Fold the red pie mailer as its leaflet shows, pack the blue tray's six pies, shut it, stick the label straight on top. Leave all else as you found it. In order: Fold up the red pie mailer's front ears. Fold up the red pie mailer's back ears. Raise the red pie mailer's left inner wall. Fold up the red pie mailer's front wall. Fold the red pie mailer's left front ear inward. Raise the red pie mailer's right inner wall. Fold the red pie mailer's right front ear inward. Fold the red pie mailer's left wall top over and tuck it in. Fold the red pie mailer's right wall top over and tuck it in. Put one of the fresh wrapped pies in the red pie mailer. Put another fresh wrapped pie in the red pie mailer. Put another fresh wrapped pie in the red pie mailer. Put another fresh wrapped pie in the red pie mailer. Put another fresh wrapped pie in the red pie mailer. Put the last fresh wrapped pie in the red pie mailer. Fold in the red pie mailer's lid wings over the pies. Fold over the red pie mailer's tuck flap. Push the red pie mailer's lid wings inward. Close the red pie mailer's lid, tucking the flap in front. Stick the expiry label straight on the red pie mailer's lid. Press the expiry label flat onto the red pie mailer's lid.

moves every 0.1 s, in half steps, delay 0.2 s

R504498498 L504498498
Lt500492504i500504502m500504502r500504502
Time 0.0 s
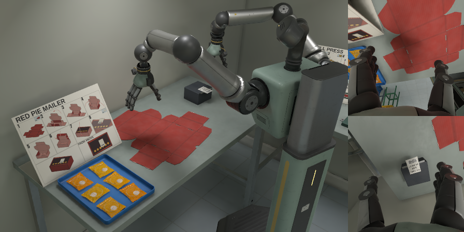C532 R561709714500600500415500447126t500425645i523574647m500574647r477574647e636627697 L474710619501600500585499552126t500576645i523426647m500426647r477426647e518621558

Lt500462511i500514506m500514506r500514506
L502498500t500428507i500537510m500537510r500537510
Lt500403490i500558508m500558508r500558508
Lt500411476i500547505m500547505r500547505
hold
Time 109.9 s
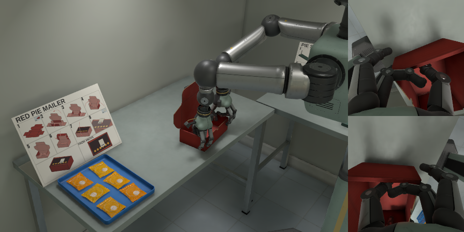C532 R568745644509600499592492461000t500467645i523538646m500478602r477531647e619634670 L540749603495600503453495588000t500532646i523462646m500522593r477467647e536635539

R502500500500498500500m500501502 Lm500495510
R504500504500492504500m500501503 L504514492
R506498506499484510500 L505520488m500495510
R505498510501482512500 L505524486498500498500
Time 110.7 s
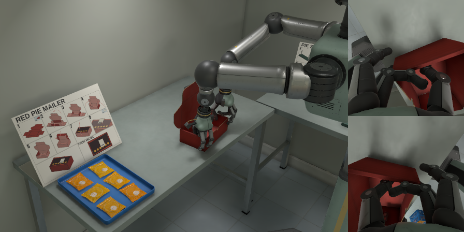C532 R568745646500600500597500476000t500467645i523538646m500479604r477531647e623632674 L540750603495600504453494588000t500532646i523462646m500523589r477468647e536636538

hold
Rm500499500
R500500500500500500500 L498500500500500500500m500496510
hold
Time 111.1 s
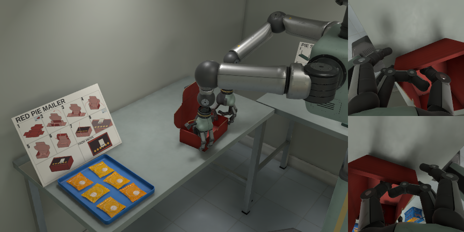C532 R569746647497600496599503483000t500467645i523538646m500479602r477531647e626632678 L540750602495600504453495588000t500532646i523462646m500524587r477468647e536636538

R500500500 Lm500496510
Rm500500501 Lm500496510
Lm500496510
Lm500496510
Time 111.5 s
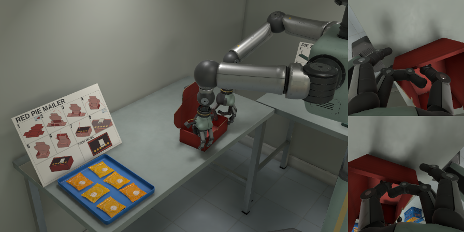C532 R569746647497600496599503484000t500467645i523538646m500478602r477531647e627632678 L540749603495600504453494588000t500532646i523462646m500522592r477468647e536635538

R502512504504504496500 L505516490m500495510
R504526506511510491500 L505526484498500498500
R504530506513512491500m500501501 L505530484496500498500
R504532508511512491500m500502504 Lm500495510
R505532510511510491500m500503507 Lm500495511
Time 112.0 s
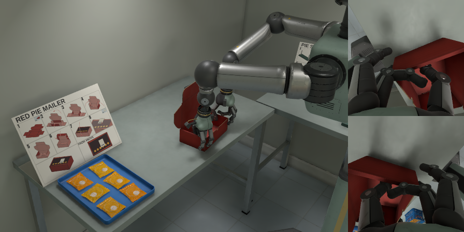C532 R569746647499600499598501481000t500466645i523538646m500478600r477531647e624633676 L540749603495600504453494588000t500532646i523462646m500523591r477468647e536636538

R505532510m500504509 Lm500496510
R498500504496498500500m500505510 L498502504500500500500
Rm500506510 Lm500496511
Rm500501505 Lm500496510
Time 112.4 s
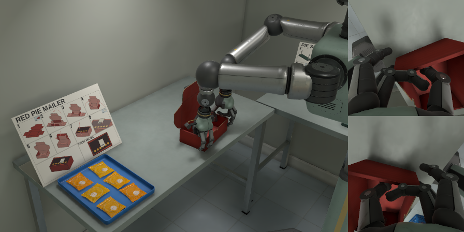C532 R569748647501600505597500477000t500466645i523538646m500477596r477531647e621634672 L540750602495600504453495588000t500533646i523462646m500524588r477468647e536636539

Rm500500504 Lm500495510
Rm500499503 L502508494
R504504500m500499504r500498500 Lm500495510
R504498500m500500505
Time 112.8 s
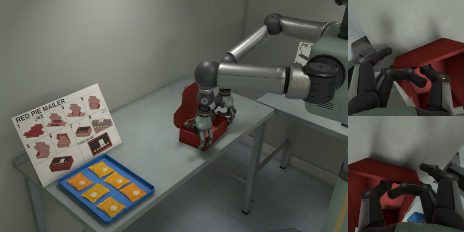C532 R568747647501600503598500479000t500467645i523538646m500479600r477532647e622633674 L539749604495600504453494588000t500533646i523462646m500522593r477468647e536635539

R504494498498496500500m500501506 Lm500495510
R508494492496488500500m500502506
R511488489496480500500m500502499 Lm500495510
R509476490496480502500m500502497
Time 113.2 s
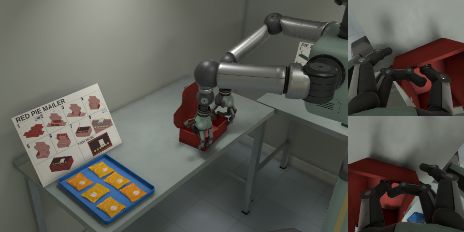C532 R568746647501600502598500480000t500466645i523538646m500477603r477531647e622633674 L539749604495600504453494588000t500533646i523462646m500522594r477467647e536635539

R504462494498484502500m500501496 L504508492
R504454496500492500500m500500499 L504502492
R504468496
L502504494
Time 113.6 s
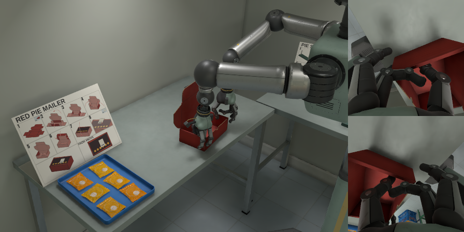C532 R570741646500600500600500493000t500467645i523538646m500479603r477530647e624629676 L539749604495600504453494588000t500533646i523462646m500521594r477467647e536635538

R502498498 Lm500501504
hold
L502498498500500500500m500502503
Lm500500505
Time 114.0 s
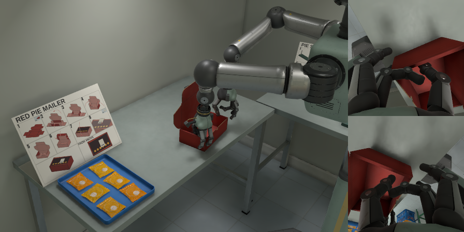C532 R570737646500600500600500494000t500467645i523538646m500479603r477530647e625626676 L539748603495600504453494588000t500533646i523462646m500521597r477467647e536635538

Lm500499506
Lm500498507
Lm500497508
R502498498 Lm500495509
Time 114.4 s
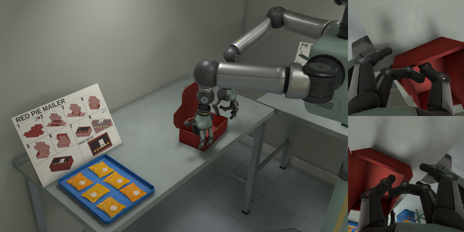C532 R570737646500600500600500494000t500467645i523538646m500479603r477530647e625626676 L539748603495600504453494588000t500533646i523462646m500523600r477468647e536634538

R500490498 L502504498m500494509
R500480500 L504502500498498498500m500494508
R504464500 L510498501494498494500m500494507
R506456500500502502500 L516490501492498492500m500495505
R506468500 L514478499494506494500m500497501
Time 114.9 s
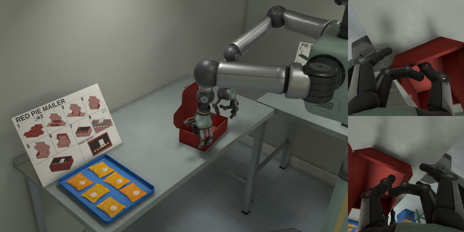C532 R570735646500600500600500494000t500467645i523538646m500479603r477530647e625625677 L539747604495600504453495588000t500533646i523462646m500522604r477466647e536634538

L510466497498512498500m500501496
L506458496m500503495
L504474496m500504496
L502490498500502500500
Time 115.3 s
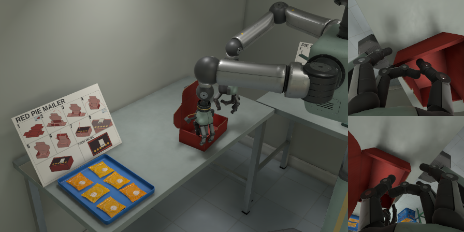C532 R571729646499600500600501493000t500467645i523538646m500479603r477530647e628621678 L542743604500600500456500590000t500533646i523462646m500517607r477468647e536632540

hold
hold
L504486498
L504472498
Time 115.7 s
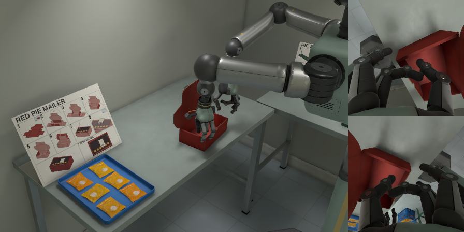C532 R571729646499600500600501493000t500467645i523538646m500479603r477530647e627621678 L542739603500600500458500591000t500533646i523462646m500521603r477468647e536629539

L502458494500498500500
L502454492500496498500
L502468494
hold
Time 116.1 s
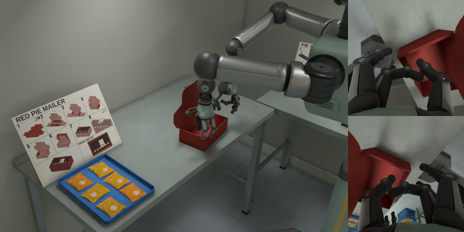C532 R571729646499600500600501493000t500467645i523538646m500479603r477530647e628621678 L542736603500600500458500591000t500533646i523462646m500521603r477468647e536626537

hold
hold
hold
hold
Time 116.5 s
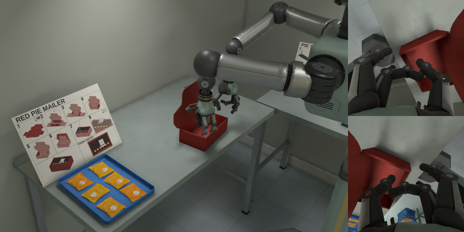C532 R571729646499600500600501493000t500467645i523538646m500479603r477530647e627621678 L542730602500600500456500590000t500533646i523462646m500521603r477468647e535624536

R504498498 L504496496
R504496498
L502498496
R502498498
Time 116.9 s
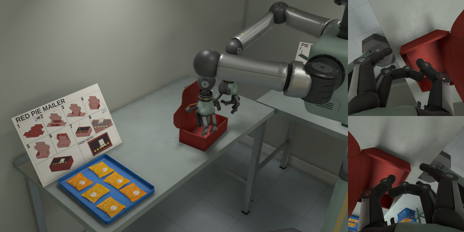C532 R571729646499600500600501493000t500467645i523538646m500479603r477530647e628621678 L542730602500600500456500590000t500533646i523462646m500521603r477468647e535624536

hold
Rt500502500i500499501m500506515r500498500 Lt500498499i500509500m500492515r500503499
R508492502500504498500t500505500i500496500m500544544r500495500 L498486494500490500500m500450543
R518484507498508498500t500505500i500492500r500494500 L495472488500476500500
R537488514496518496500t500506500i500489500r500494500 L491470479502460500500m500465524r500501500
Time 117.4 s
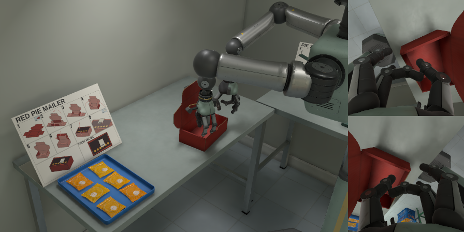C532 R571729646499600500600501493000t500467645i523538646m500479605r477530647e628621678 L542730602500600500456500590000t500532646i523463646m500521605r477469647e535624535

R561498526494530494500t500505500i500488500 L488476471502446498500m500480507
R580504535494540494500t500506499i500499500m500503501r500497499 L484474467502438498500
R592502539492544492500t500501500i500499500m500502501r500499500 L482470465500436498500
R598500542490546491500t500501500i500498500m500501500 L482470465502436498500e495492454
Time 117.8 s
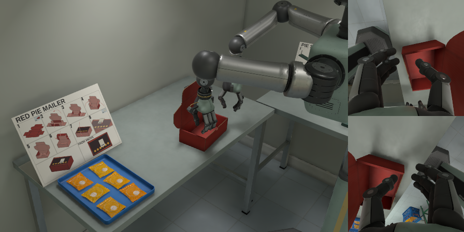C532 R578727649502600497598497480030t500473645i523528647m500521646r477524647e634621683 L540725598501600501433499574036t500531645i523470646m500477644r477471646e534623529

R600498542490546493500i500495500 L482470463502436498500e498474458
R602496538492548494500i500496500 L484470463504436498500e500476458
R598494536492548494500 L484470461504436496500e501488452
R565494522496532496500 L484470461504438496500e501496450
